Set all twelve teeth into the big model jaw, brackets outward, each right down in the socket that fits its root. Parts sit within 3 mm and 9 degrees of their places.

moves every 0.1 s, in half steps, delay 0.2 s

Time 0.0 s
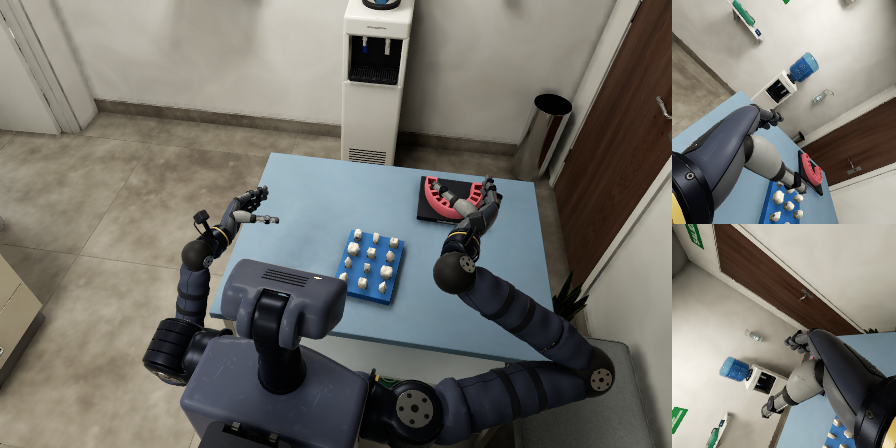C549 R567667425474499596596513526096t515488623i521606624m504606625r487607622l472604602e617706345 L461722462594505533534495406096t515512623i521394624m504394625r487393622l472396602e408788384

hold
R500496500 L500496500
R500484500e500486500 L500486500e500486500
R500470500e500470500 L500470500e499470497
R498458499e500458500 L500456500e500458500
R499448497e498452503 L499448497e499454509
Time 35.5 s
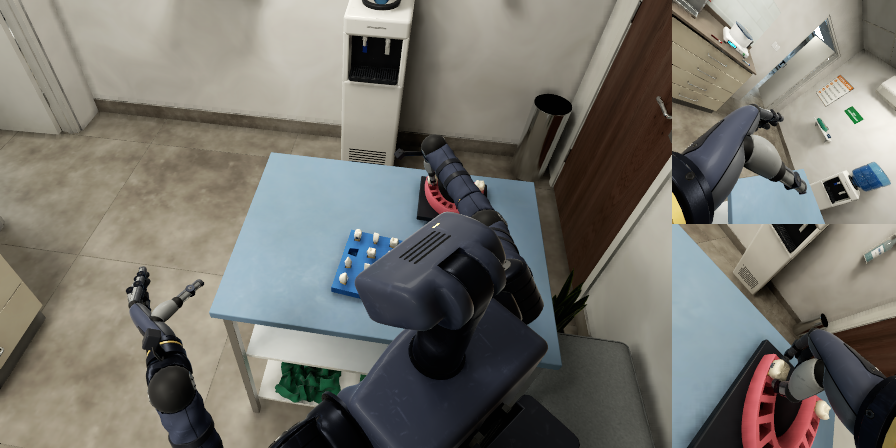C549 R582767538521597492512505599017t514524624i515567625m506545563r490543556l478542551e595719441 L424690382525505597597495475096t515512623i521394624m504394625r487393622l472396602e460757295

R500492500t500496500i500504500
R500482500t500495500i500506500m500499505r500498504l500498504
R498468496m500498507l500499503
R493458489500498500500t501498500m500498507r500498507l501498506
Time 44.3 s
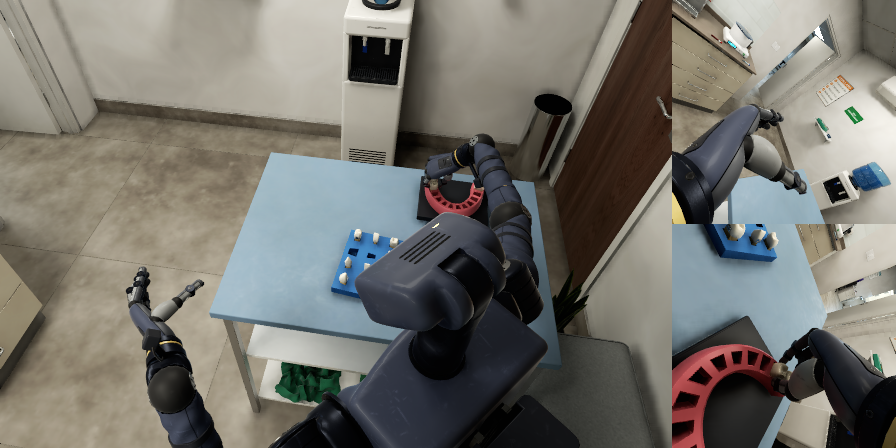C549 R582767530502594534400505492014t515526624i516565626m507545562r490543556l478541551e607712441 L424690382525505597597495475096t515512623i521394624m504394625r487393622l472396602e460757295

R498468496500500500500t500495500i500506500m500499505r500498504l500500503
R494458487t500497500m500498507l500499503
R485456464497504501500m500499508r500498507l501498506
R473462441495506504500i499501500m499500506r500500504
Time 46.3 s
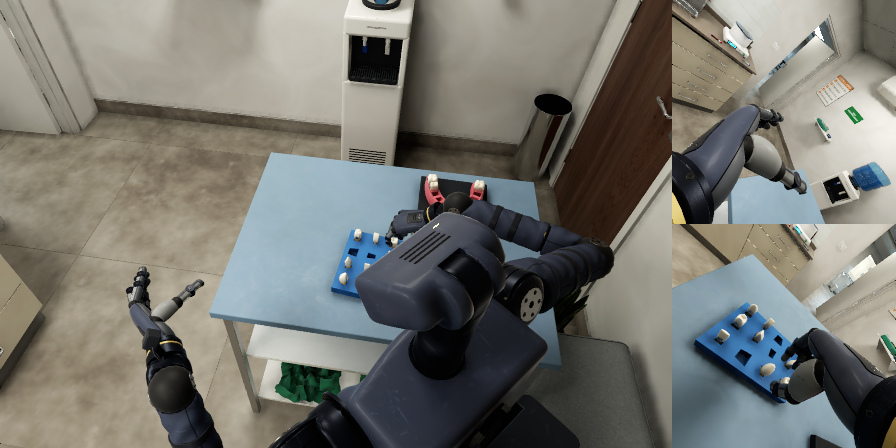C549 R546760456490599509403488521022t515521624i515572625m506544574r490540566l478539559e644713410 L424690383525505597597495475096t515512623i521394624m504394625r487393622l472396602e460757295

R466510427494506506500
R475512446497504505500
R486512470
R495514490
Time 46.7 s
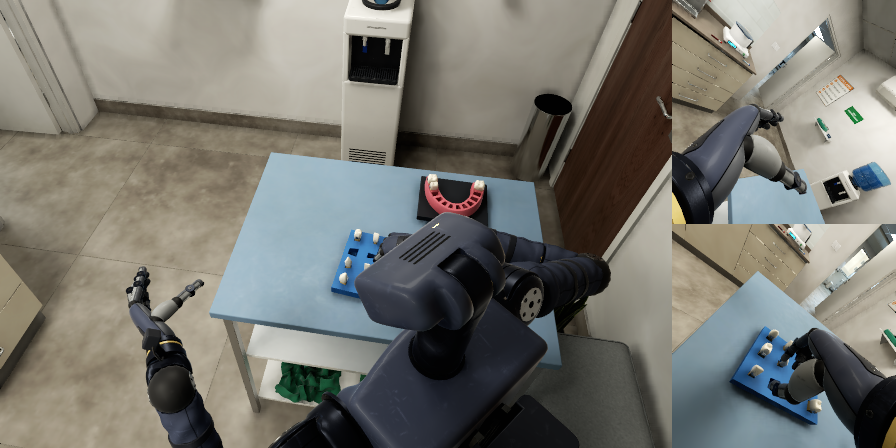C549 R537762438486599505405485526022t515521624i515572625m506544574r490540566l478539559e643721405 L424690383525505597597495475096t515512623i521394624m504394625r487393622l472396602e460757295

R500510500
hold
R500502500
hold
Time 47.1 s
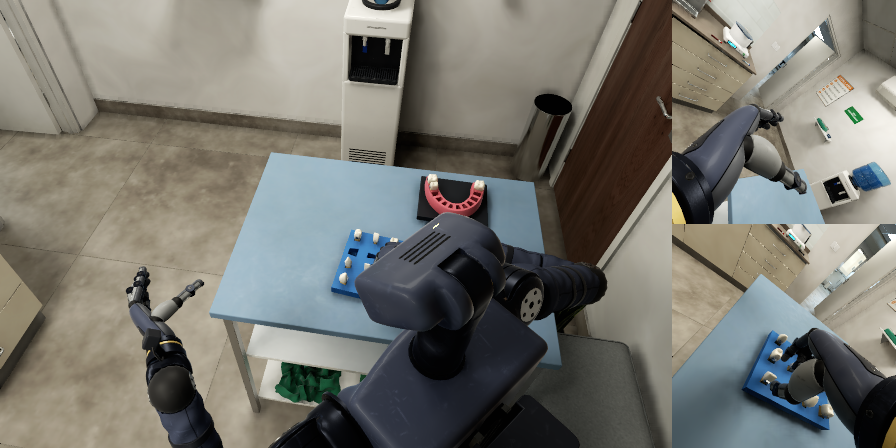C549 R536764436485599505405484527022t515521624i515572625m506544574r490540566l478539559e642723404 L424690383525505597597495475096t515512623i521394624m504394625r487393622l472396602e460757295

hold
hold
R500514500t500505500i500495500
R500526500
R500534500i500494500
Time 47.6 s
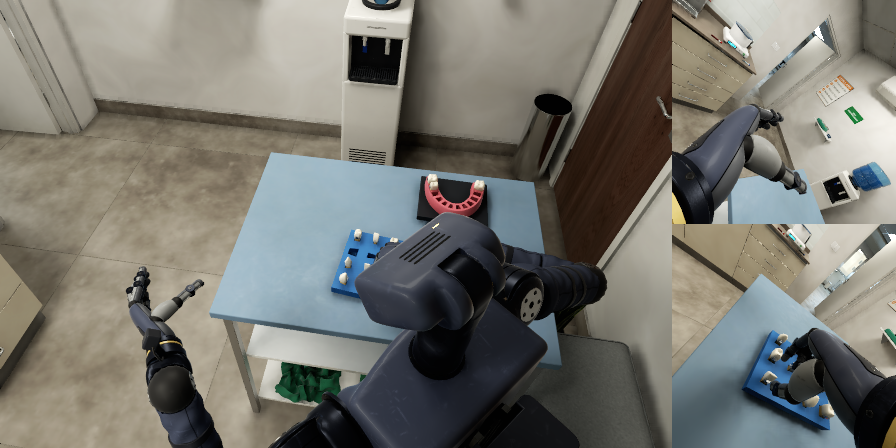C549 R536765436485599505405484526020t515522624i515571626m506544574r490540566l478539559e642723404 L424690383525505597597495475096t515512623i521394624m504394625r487393622l472396602e460757295

R500532500t500504500i500494500
R500526500i500494500
R500516500t499504500i500494500
R500508500t500504500i501494500
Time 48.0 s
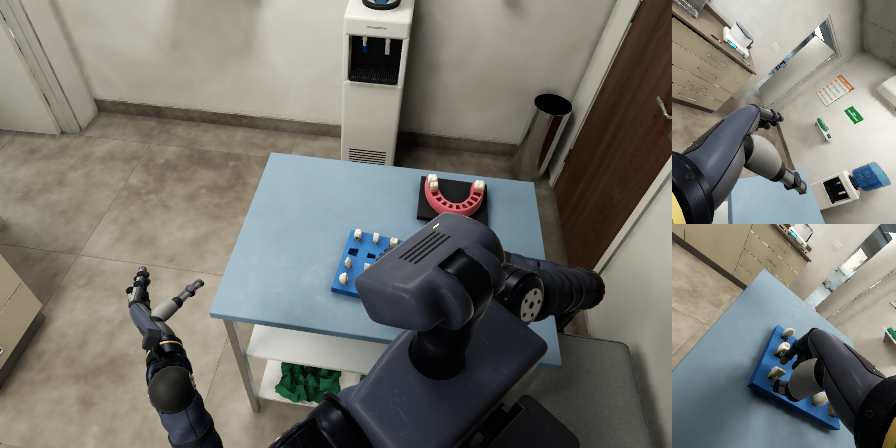C549 R536772436485599505405484526011t516528624i515564626m507544574r490540566l478539559e642725402 L424690383525505597597495475096t515512623i521394624m504394625r487393622l472396602e460757295

Rt500504500i501494500
Rt500502499i501496498
Rt501509497i502489496m500500498r500501498l501500498
R500494500t502517495i503484494m500500497r500500497
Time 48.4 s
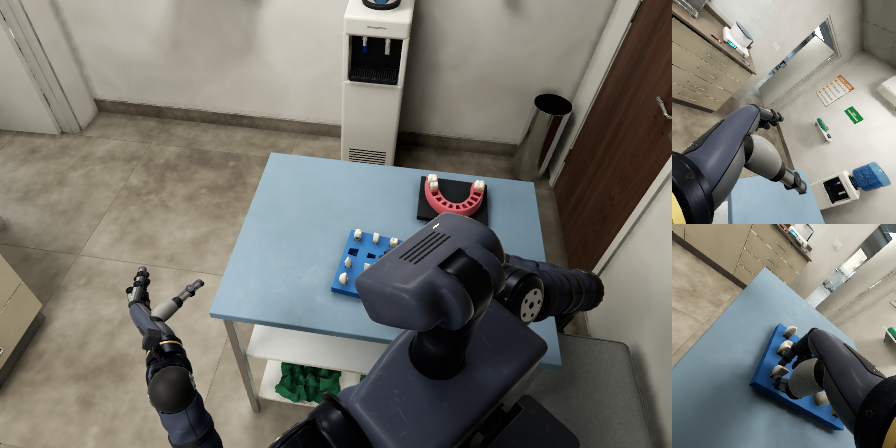C549 R536773436485599505405484526007t515529625i516560626m507544574r490540566l478539559e641726402 L424690383525505597597495475096t515512623i521394624m504394625r487393622l472396602e460757295

R500484500t502519494i503483494m500500497r500500497l501500497
R500468500t502519494m500500497r500500497e504490505
R503456502i502482493m500500497r500500497l500500498e505486508
R513444513500508500500i501484493m500500497r500500497l500500498
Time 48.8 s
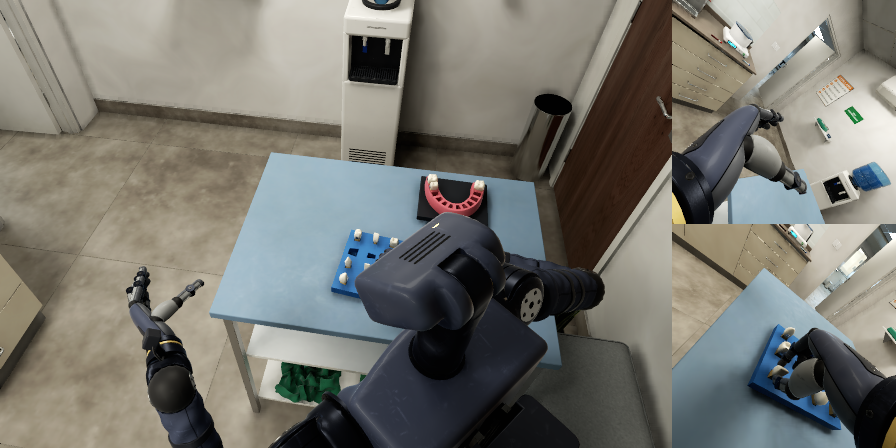C549 R536770436485599505405484527004t515532624i518557625m507544571r490540562l479539556e642725403 L424690383525505597597495475096t515512623i521394624m504394625r487393622l472396602e460757295

R525440528498518499500t503516495m500500497r500500497l500500498
R546450555498530499500
R564468575500536500500t504517494i503485494m500500497r500501497l500501498
R574484585500540500500
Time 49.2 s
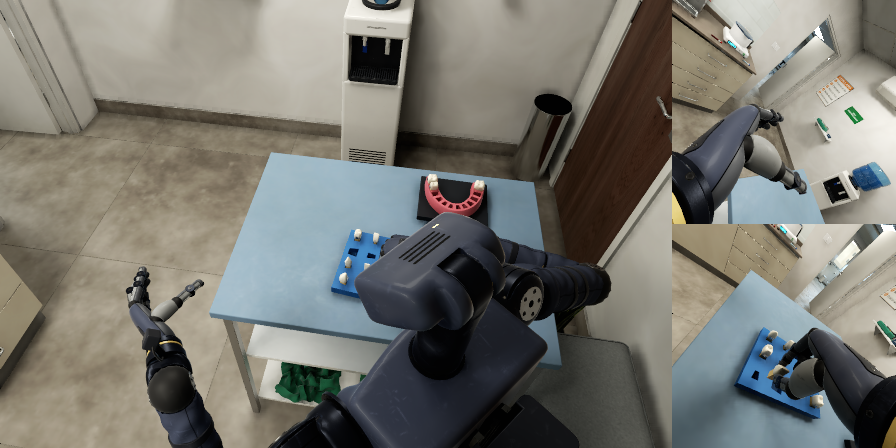C549 R542758443486599506409485538003t515532624i516556625m507544567r490540559l479540554e645721402 L424690383525505597597495475096t515512623i521394624m504394625r487393622l472396602e460757295

R577496588500544500500m500500497l500501498
R576500590501546498500m500501498r499501499
R576498590501548498500
R575490587501550498500
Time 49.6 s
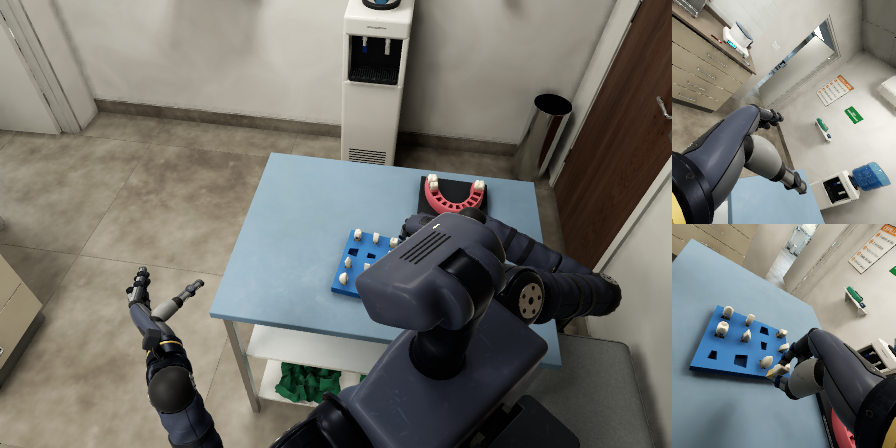C549 R558756461488599510425485565003t516532624i517557625m507544564r490541557l478541552e647723395 L424690383525505597597495475096t515512623i521394624m504394625r487393622l472396602e460757295

R575484587501550498500m500500499r500502499l500501499
R573478586501548498500
R572476588501546498500
R574478589503546499500
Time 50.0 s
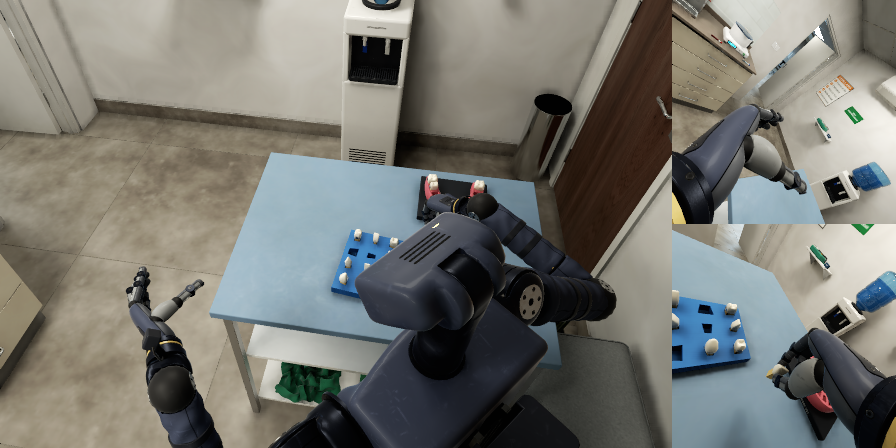C549 R574753480492599513453485587004t516532624i517558625m507545563r490543556l478542551e644725396 L424690383525505597597495475096t515512623i521394624m504394625r487393622l472396602e460757295

R573484586503544499500
R570490584501540498500e490486539
R564498578501534498500e490482539
R552506564501526498500
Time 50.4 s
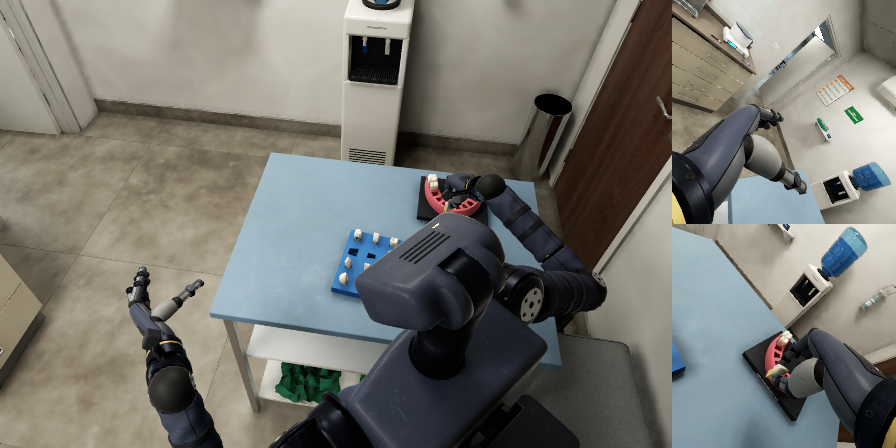C549 R590749498497599515483485597004t516532624i517558625m507545562r490543556l478542551e642724404 L424690383525505597597495475096t515512623i521394624m504394625r487393622l472396602e460757295

R539510546501518498500
R522512526501510498500
R507514507
R498510499
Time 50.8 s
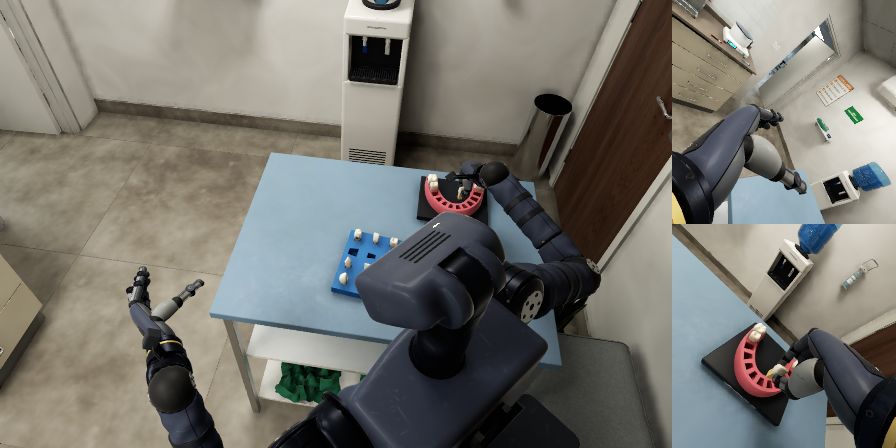C549 R599751509500599515497485599004t516532624i517558625m507545562r490543556l478542551e640722409 L424690383525505597597495475096t515512623i521394624m504394625r487393622l472396602e460757295

hold
hold
R500500500
hold
hold
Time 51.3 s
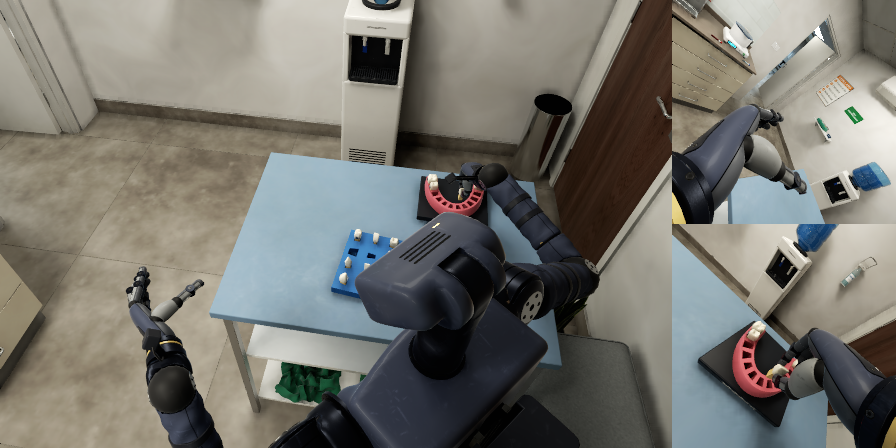C549 R599753509500599516497484599005t516532624i517559626m507545562r490543556l478542551e640723408 L424690383525505597597495475096t515512623i521394624m504394625r487393622l472396602e460757295

R499500502491504499500
R501502503483506497500
R501510503488504497500
R500522500494502498500
R500530500t502516495i502481493
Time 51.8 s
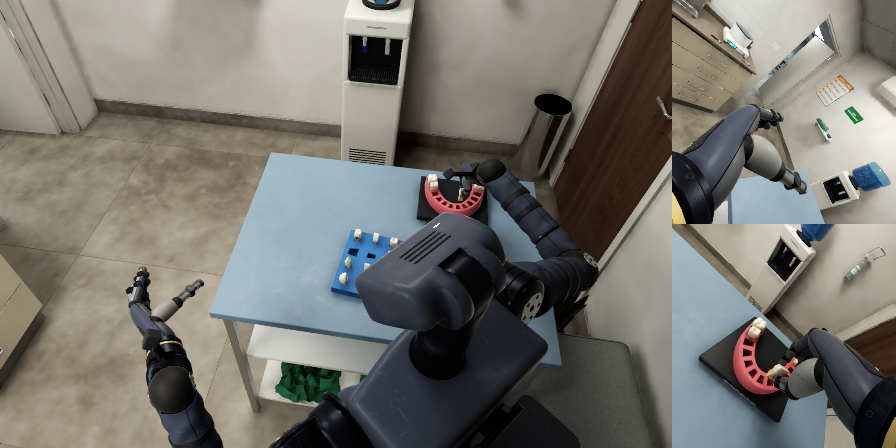C549 R599754509502600508499492600005t516532624i517559626m507545562r490543556l478542551e639720412 L424690383525505597597495475096t515512623i521394624m504394625r487393622l472396602e460757295

R500530500
R500526500
R500522500
R500518500
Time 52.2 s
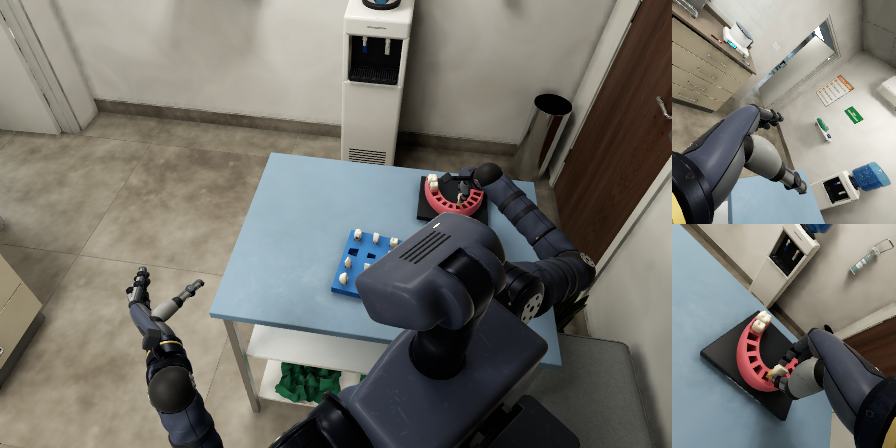C549 R599760509502600507500493600006t517531624i516559626m507545562r490543556l478542551e638722411 L424690383525505597597495475096t515512623i521394624m504394625r487393622l472396602e460757295

R500518500
R500520500
R500522500
R500520500
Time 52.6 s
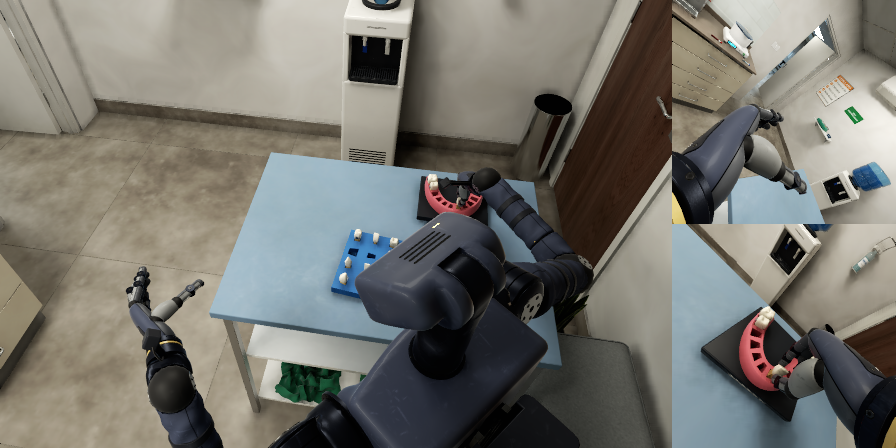C549 R599764509502600507500493600006t517531624i516559626m507545562r490543556l478542551e637724411 L424690383525505597597495475096t515512623i521394624m504394625r487393622l472396602e460757295

R500514500
R500506500
Rt500517494
hold
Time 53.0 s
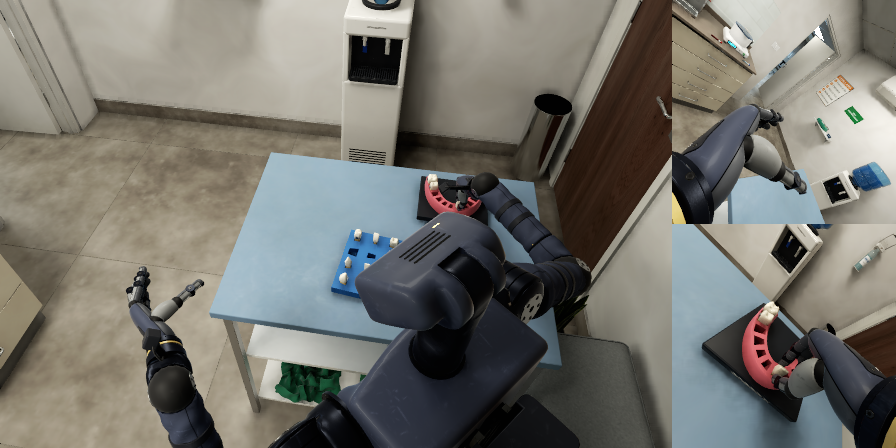C549 R599767509502600507500493600006t517531624i516559626m507545562r490543556l478542551e637725410 L424690383525505597597495475096t515512623i521394624m504394625r487393622l472396602e460757295

hold
R500502500t501509498i502490497
Rt501500500i500499500
R500500500t501498500i500501500
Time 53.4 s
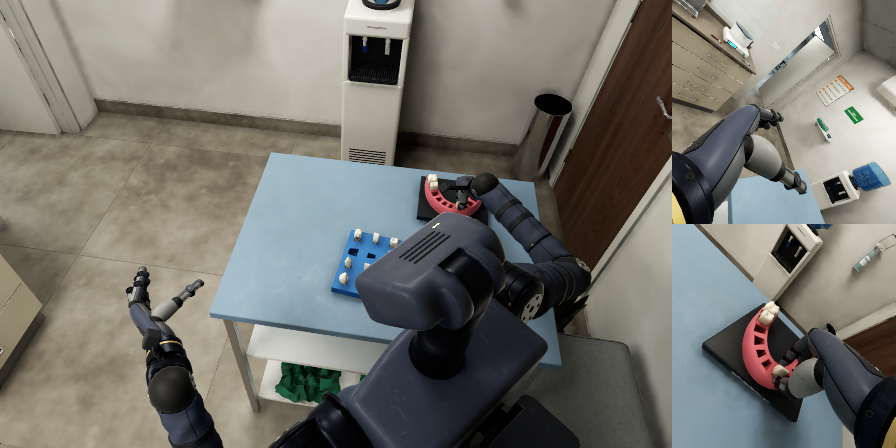C549 R599767509502600507500493600006t516531624i516559626m507545562r490543556l478542551e637725410 L424690383525505597597495475096t515512623i521394624m504394625r487393622l472396602e460757295

R500498500t501497500i499502500
R500492500t500497500i499503499e505490503
R500482500t499492500i499510499m500500502r500499502l500499501
R497468498t499488500i500514499m500499507r500496504l501497503
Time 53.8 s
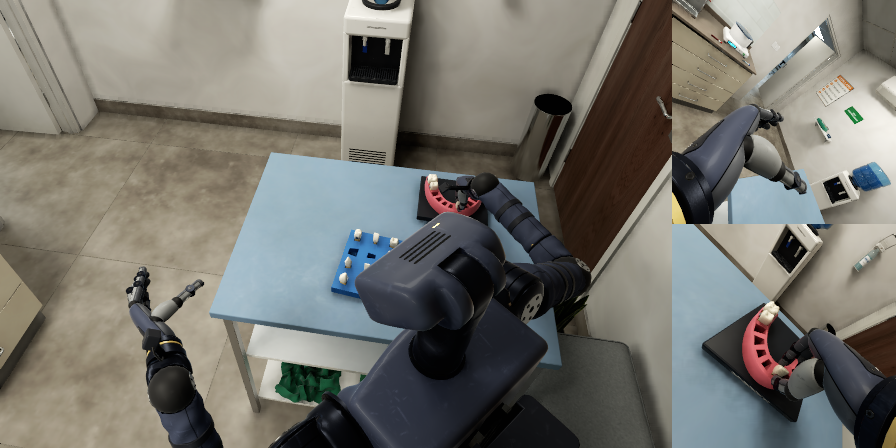C549 R599767509502600507500493600010t517528624i515562626m507545562r490543556l478542551e637724410 L424690383525505597597495475096t515512623i521394624m504394625r487393622l472396602e460757295

R487458494t499492500m500499505r500499505l500499504
R462456485501504503500i500506500m500500506r500499503l500499503
R436464478501506506500m500500506r500500502l501499505
R417478471503508507500r500501504l501499504
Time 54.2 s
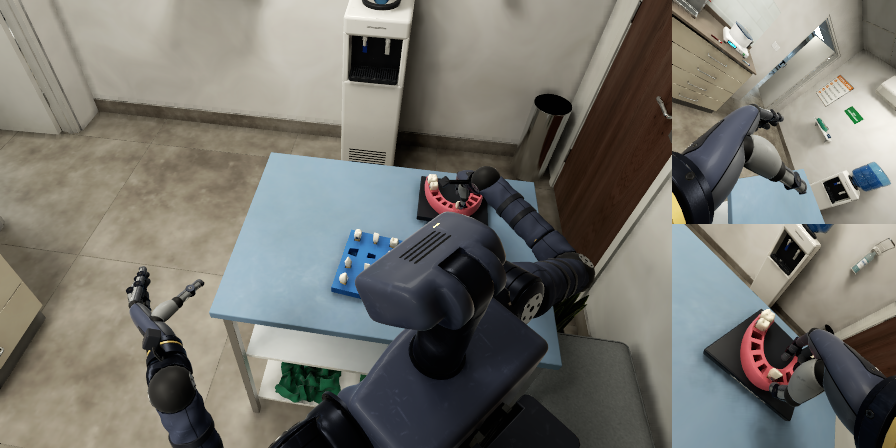C549 R595759508501600507501493600026t516518624i515575625m507544569r490541561l478540555e638722412 L424690383525505597597495475096t515512623i521394624m504394625r487393622l472396602e460757295

R406488469502508508500r500501504l501500504
R401498466504508509500r500500502
R401504466504508509500r500499501l500500501
R402508464504510509500r500499501
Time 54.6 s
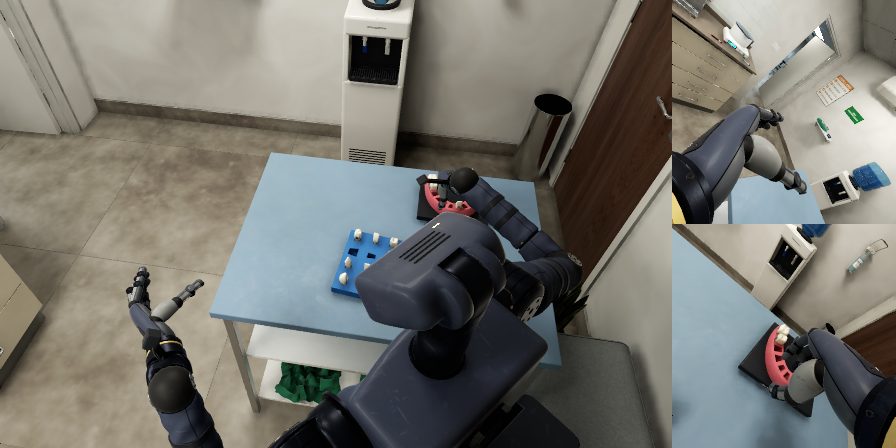C549 R576756501496599510507491599027t515518624i515576625m507544574r490541565l479539559e631727415 L424690383525505597597495475096t515512623i521394624m504394625r487393622l472396602e460757295

R404508465505510510500e445538513
R402510464505510510500r500500501
R402512464504510509500
R401514466504510509500
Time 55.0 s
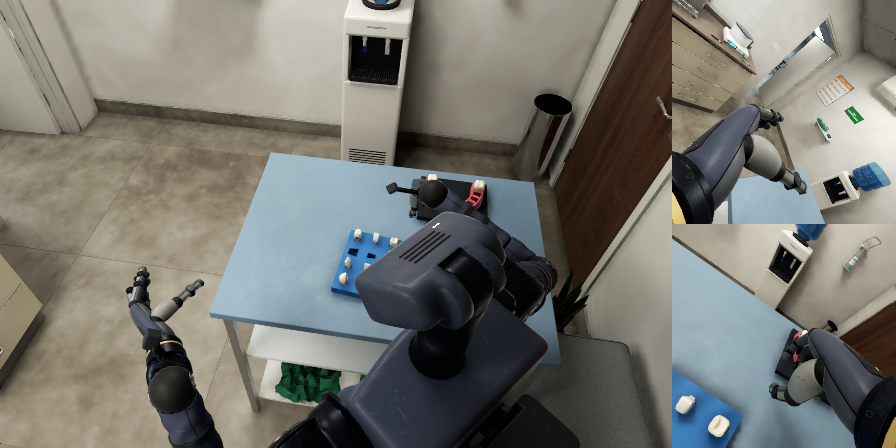C549 R555758494490599514516488598027t515518624i515576625m507544574r490540566l479539560e619736417 L424690383525505597597495475096t515512623i521394624m504394625r487393622l472396602e460757295

R403512467506508509500
R404512465506508509500
R407510467505508508500
R423512473503506507500e437520498
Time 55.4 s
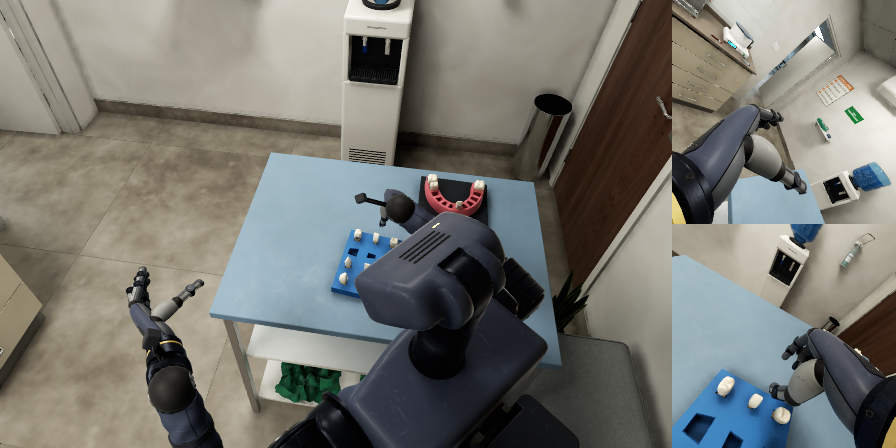C549 R534760487485597519523485596027t515518624i515576625m507544574r490541566l479539560e603745417 L424690383525505597597495475096t515512623i521394624m504394625r487393622l472396602e460757295

R442512480
R470514488
R490514496
R502510501
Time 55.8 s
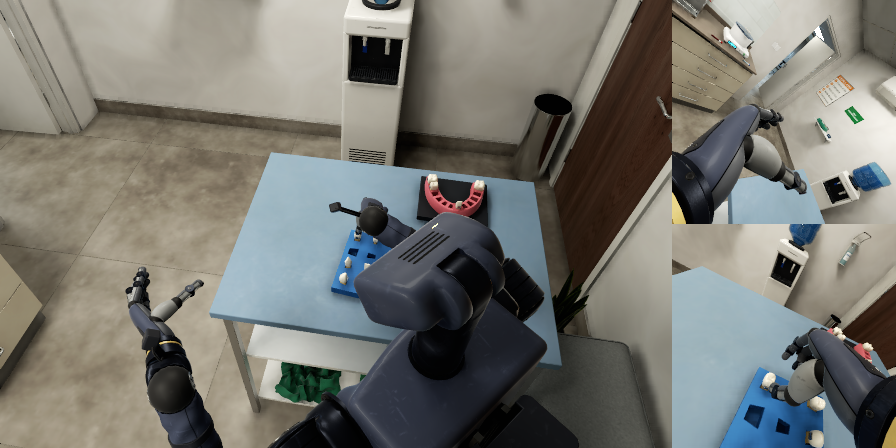C549 R521763483483596520526485595027t515518624i515576625m507544574r490541566l479539560e592748417 L424690383525505597597495475096t515512623i521394624m504394625r487393622l472396602e460757295

hold
R502502501500502500500
hold
hold
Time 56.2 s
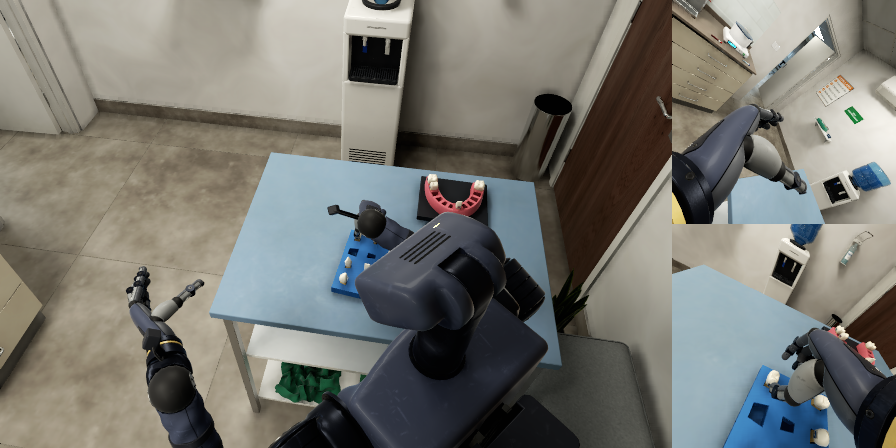C549 R521764483483596520526485595027t515518624i515576625m507544574r490541566l479539560e592748416 L424690383525505597597495475096t515512623i521394624m504394625r487393622l472396602e460757295

hold
R501512498t500504500i500496500
R501526498
R500534500t499504500i500496500
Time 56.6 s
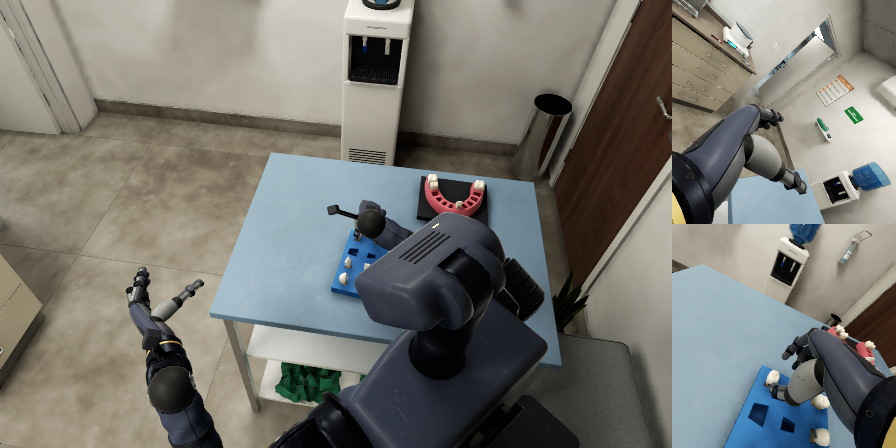C549 R521765483483596520527485595026t516519624i515575625m507544574r490541566l479539560e592749416 L424690383525505597597495475096t515512623i521394624m504394625r487393622l472396602e460757295

R500534500502500501500t499503500i500496500
R500526500t500503500i500496500
R500518500t500503500i500496500
R500508500t500503500i500496500m499500501
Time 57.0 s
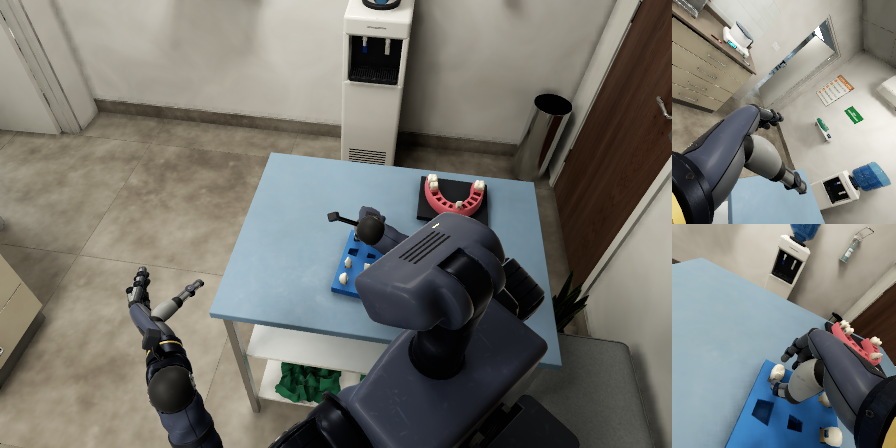C549 R521772483483596521527484595019t515523624i515570625m507544574r490541566l479539560e593750413 L424690383525505597597495475096t515512623i521394624m504394625r487393622l472396602e460757295

Rt500503500i500496500
Rt500503500i500496500
R500498500t500503500i500495500
R500492500t500499500i500499500
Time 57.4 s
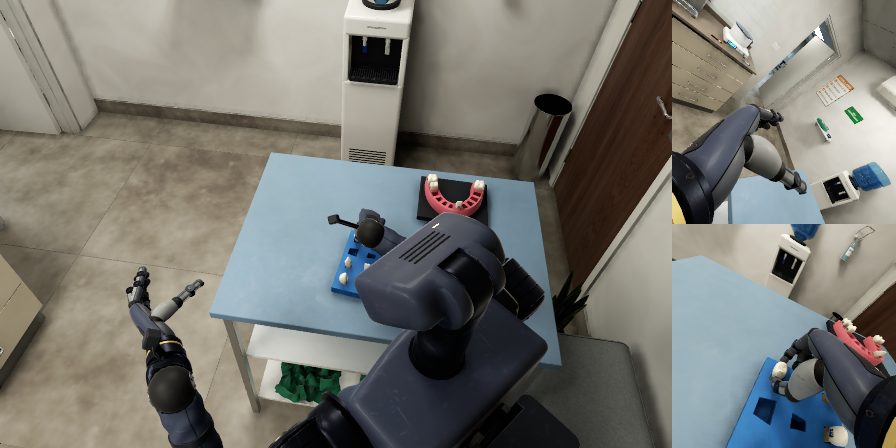C549 R521773483482596521527484595013t515526624i515566625m506543574r490541566l479539560e593750413 L424690383525505597597495475096t515512623i521394624m504394625r487393622l472396602e460757295

R500482500t501506499i501493498m500500499r500500499l500500499
R500468500t501514496i502487495m500500497r500500497l501500497
R503456502500502500500t502519494i503483494e498488518
R517446511500510500500i502485495m500500497r500500497l501501497
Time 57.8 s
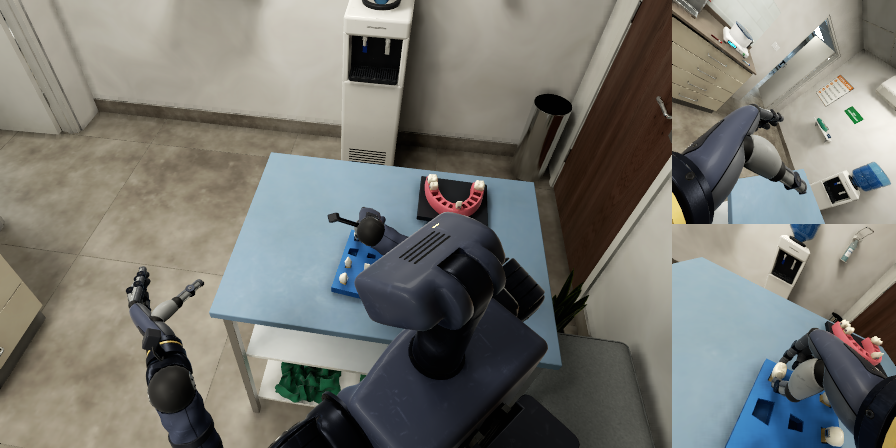C549 R521769483482596521527484595012t515527624i516563625m506544573r490540565l479539558e593750414 L424690383525505597597495475096t515512623i521394624m504394625r487393622l472396602e460757295

R534438521500520500500t502518495i502484495m500500497r500500497l501500497
R562450541498532499500m500500497l500500498
R587466557500542500500m500500497r500500497l500500498
R599478565500548500500e509482523
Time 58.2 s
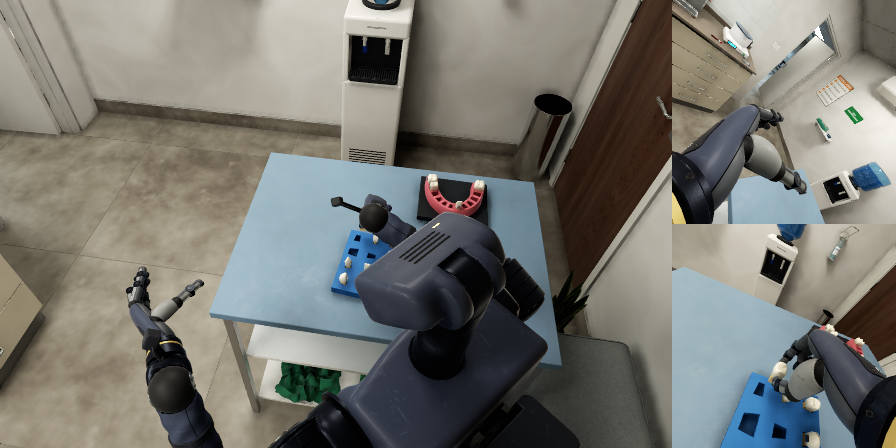C549 R528758488485596523540484590011t515528624i516563625m506544569r490540561l479539555e592747419 L424690382525505597597495475096t515512623i521394624m504394625r487393622l472396602e460757295

R602480567500550500500m500500497r500501497l500501498e505478527
R602478567500552500500e496476528
R599476565500554500500m500500497l500501498e491472532
R599476567499554497500m500500497r499501498
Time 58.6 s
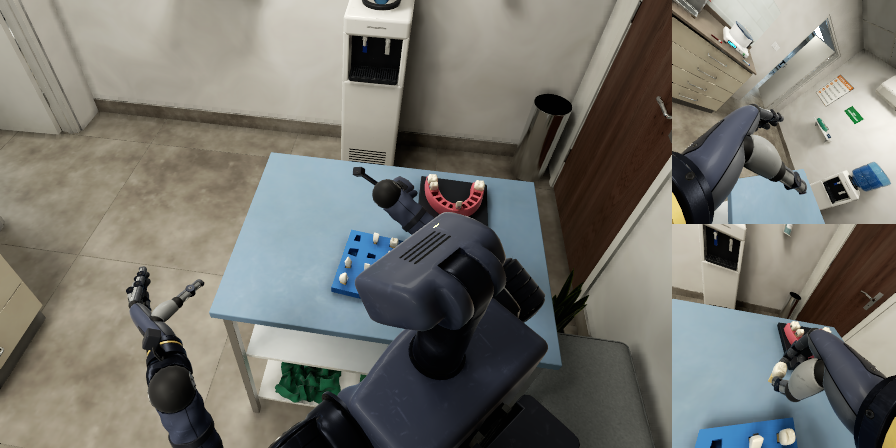C549 R550753502494596527570485570011t515528624i515563625m506544566r490541558l479540553e593743423 L424690383525505597597495475096t515512623i521394624m504394625r487393622l472396602e460757295

R599480567499550497500
R594490561501544498500m500501499r499501499l500501499
R585498556501538498500
R568504545501528498500
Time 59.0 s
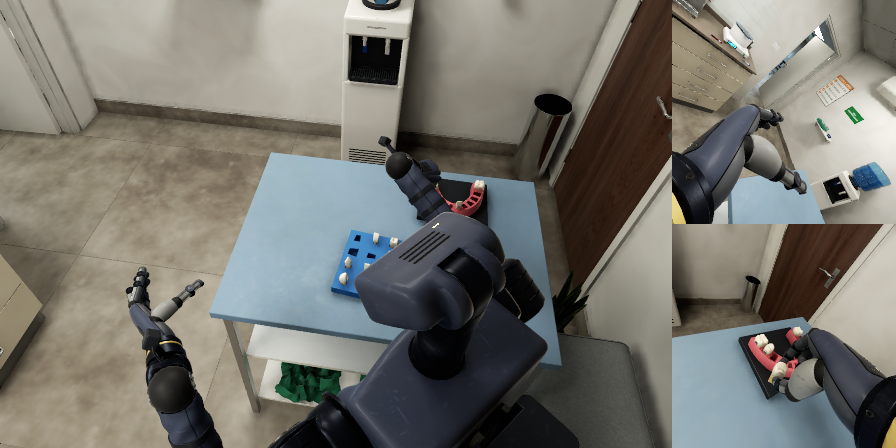C549 R572749516504596526590485540011t515528624i515563625m506544563r490542556l478541551e590736431 L424690383525505597597495475096t515512623i521394624m504394625r487393622l472396602e460757295

R550508534500518500500
R527512517500510500500
R508514505
hold
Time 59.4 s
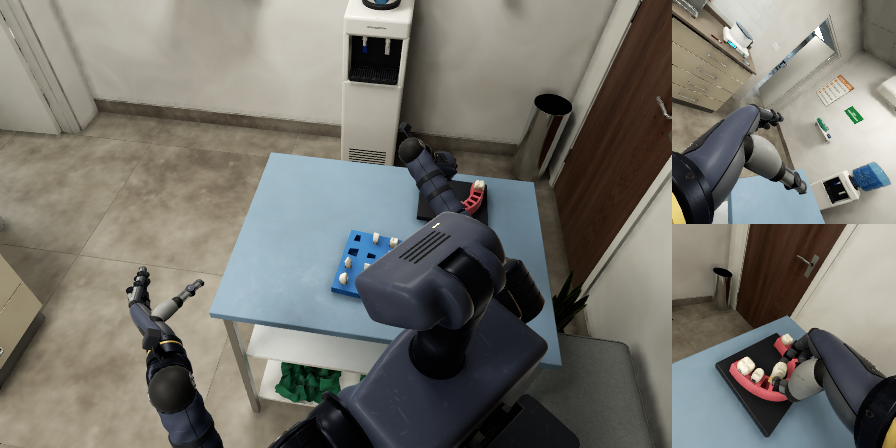C549 R583751523508597525595485526011t515528624i515563625m506545563r490542556l478542551e589731435 L424690383525505597597495475096t515512623i521394624m504394625r487393622l472396602e460757295

R498504499503500499500
hold
hold
hold
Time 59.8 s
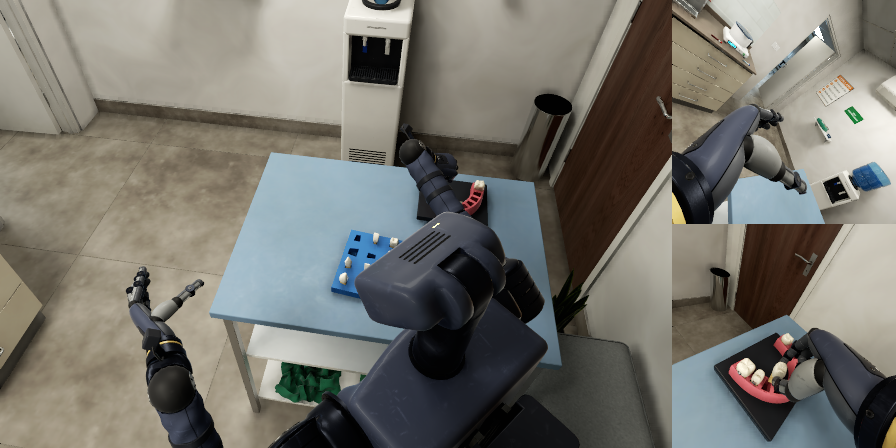C549 R583752523509596526596484525011t515528624i515563625m506545563r490542556l478542551e589732434 L424690383525505597597495475096t515512623i521394624m504394625r487393622l472396602e460757295

R502512501498502506500
R502524501498504511500
R502530501
R500532500
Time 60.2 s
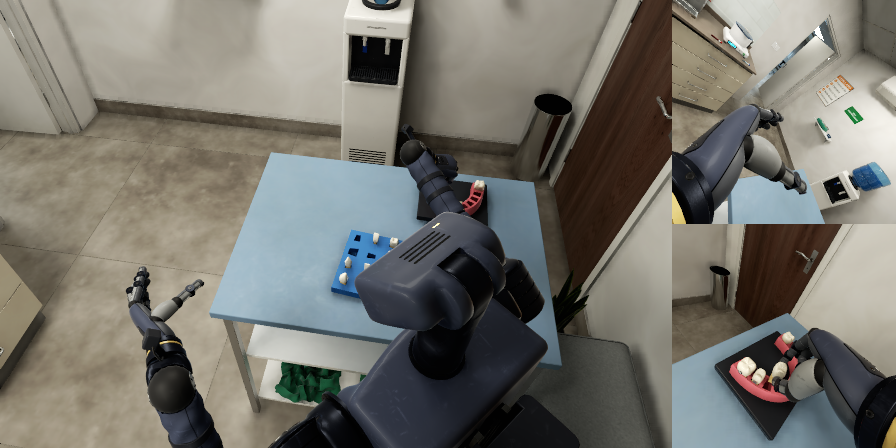C549 R583755523505597525596488524011t515528624i515563625m506545563r490542556l478542551e589733434 L424690383525505597597495475096t515512623i521394624m504394625r487393622l472396602e460757295

R500526500e505504496
R501520498
R503518499499500502500
R500520500
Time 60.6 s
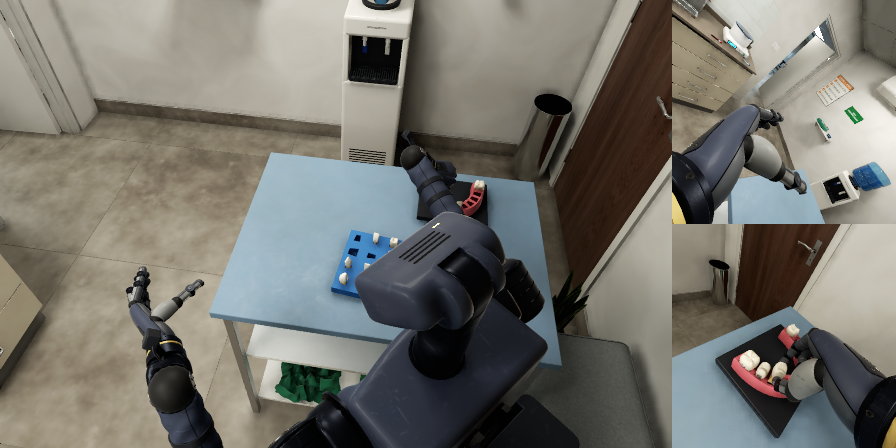C549 R583761524505597525597489523011t515528624i515563625m506545563r490542556l478542551e589734433 L424690383525505597597495475096t515512623i521394624m504394625r487393622l472396602e460757295

R500520500
R500520500
R500518500
R500514500
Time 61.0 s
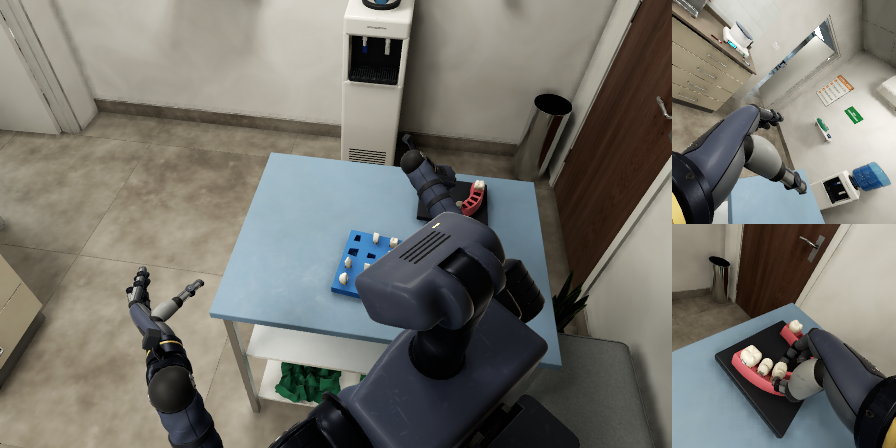C549 R583765523504597524597490524011t515528624i515563625m506545563r490542556l478542551e589735432 L424690383525505597597495475096t515512623i521394624m504394625r487393622l472396602e460757295

hold
hold
hold
R500502500t500509498i501492498
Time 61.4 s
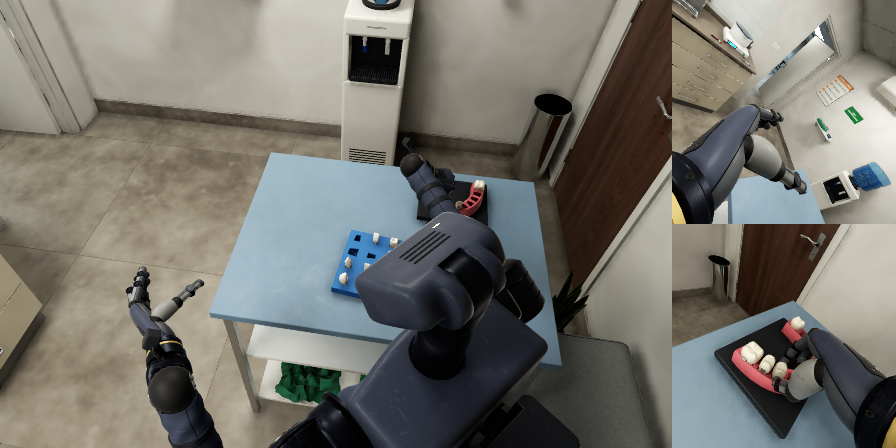C549 R583767523504597524597490524011t515528624i515563625m506545563r490542556l478542551e589735432 L424690383525505597597495475096t515512623i521394624m504394625r487393622l472396602e460757295

Rt500499500i500499500
R498500499t500499500i500501500
R498498499t500498500i500503500
R500492500t500497500i500504500
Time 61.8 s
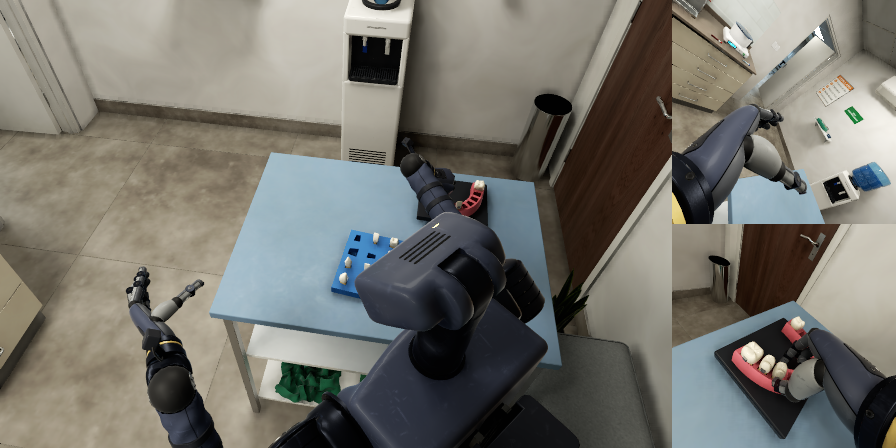C549 R583767523504597525597490524014t515526624i515565625m506545563r490542556l478542551e589735432 L424690382525505597597495475096t515512623i521394624m504394625r487393622l472396602e460757295

R500484500t500496500
R498468496t500498500i500503500m500499503r500499502l500499501
R490456489t500499500i500503500m500499506r501497503l501497503
R472456473497492501500m500500506r500499506l501498505
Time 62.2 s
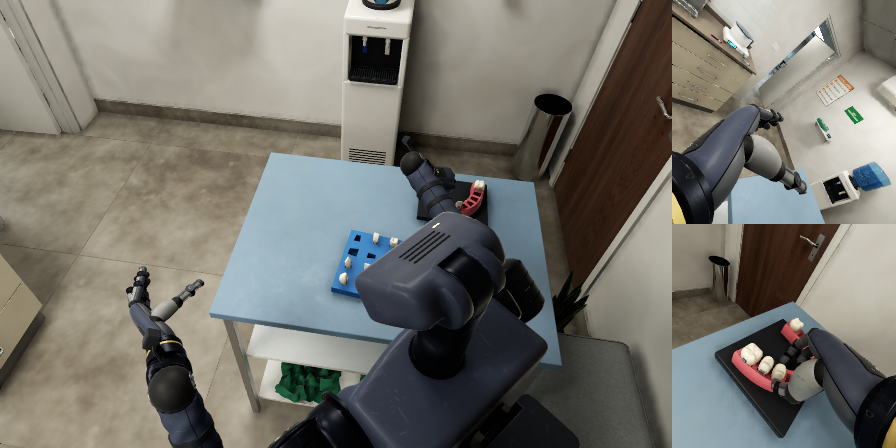C549 R583764523504597525597490524019t515523624i515569625m506544564r490542556l478541551e589735432 L424690383525505597597495475096t515512623i521394624m504394625r487393622l472396602e460757295

R452464456493482503500m500500506r500500504
R439478440489476503500m500500502r500500503l500500502
R431490433487472501500m500500502r500500502l500500502e506520480
R427500433486470503500m500500502r500500502
